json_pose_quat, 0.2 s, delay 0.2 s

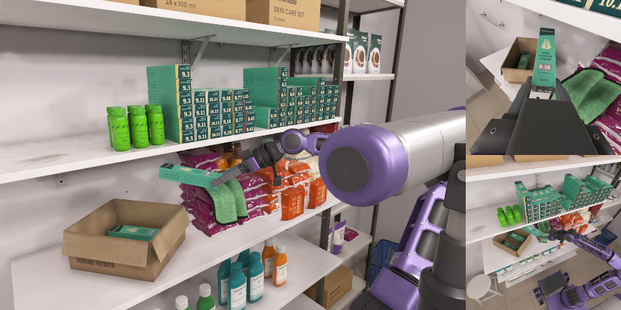R 479 63 1290, 67 54 -50, 62 -79 -1, 43. Camera -149 511 1575, 75 -61 -26, -63 -78 -1
{"arm": {"position": [0.479, 0.063, 1.290], "rotation": [0.169, -0.820, -0.281, -0.469], "gripper": 0.043}}

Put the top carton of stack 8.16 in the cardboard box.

{"arm": {"position": [0.525, 0.130, 1.258], "rotation": [0.160, -0.836, -0.287, -0.440], "gripper": 0.033}}
